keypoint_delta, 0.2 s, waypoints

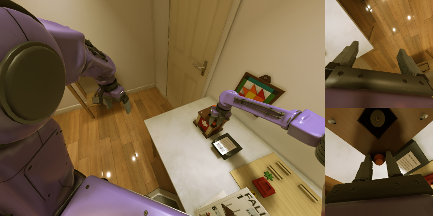R 321 560 386, 0 100 0, 98 0 -18, 34. L -210 386 354, 0 100 0, -95 0 30, 94. Base. Camera 715, 0 74 68, 100 0 0

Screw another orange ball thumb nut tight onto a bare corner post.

R500500500518500502482500498 L500500500 B500500500
